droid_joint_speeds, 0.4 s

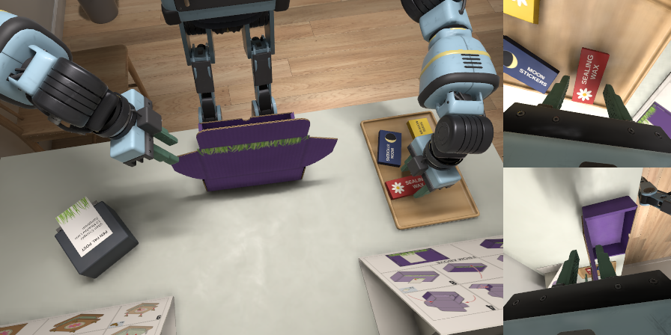R joints 92 43 -85 91 102 -72 -44, 502 -159 231, 0 42 -91, -100 1 1, 30. L joints 67 32 -58 50 62 -82 -73, 574 365 44, 1 -1 -100, 100 8 1, 59. Torso joints 510. Base. Camera 820 -48 784, -42 5 -91, 16 99 -2

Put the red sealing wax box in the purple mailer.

[0.00, 0.00, 0.00, 0.00, 0.00, 0.00, 0.00, 0.73, -0.04, -0.08, 0.00, -0.18, -0.02, 0.12, -0.08, 0.46, 0.000, 0.000, 0.000, 0.000]
